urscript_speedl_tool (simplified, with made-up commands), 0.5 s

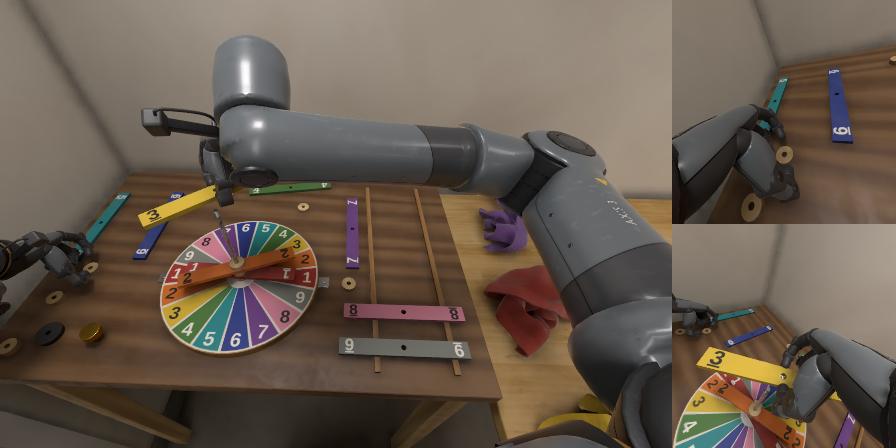R -185 306 359, -22 96 -15, -43 4 90, 12, tips 17 26 108, 26 65 109, 6 45 63, -14 43 56. L -512 506 358, 28 95 12, 50 -4 -87, 24, tips 17 -18 108, 26 -74 109, 6 -44 75, -13 -40 67. Base. Camera 524, 0 73 69, 100 0 0

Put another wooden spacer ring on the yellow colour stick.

right: speedl(in_tool([0.012, -0.027, 0.034, 0.02, -0.02, 0.01]), a=5)
right: rq_move(255)
right: set_thumb([0.000, 0.000, 0.000])
right: set_index([0.000, 0.000, 0.000])
right: set_middle([0.000, 0.000, 0.000])
right: set_ring([0.000, 0.000, 0.000])
left: speedl(in_tool([-0.015, -0.008, 0.035, 0.00, 0.00, 0.00]), a=5)
left: rq_move(192)
left: set_thumb([0.000, 0.000, 0.000])
left: set_index([0.000, 0.000, 0.000])
left: set_middle([0.000, 0.000, 0.000])
left: set_ring([0.000, 0.000, 0.000])
set_base([0.000, 0.000, 0.000])
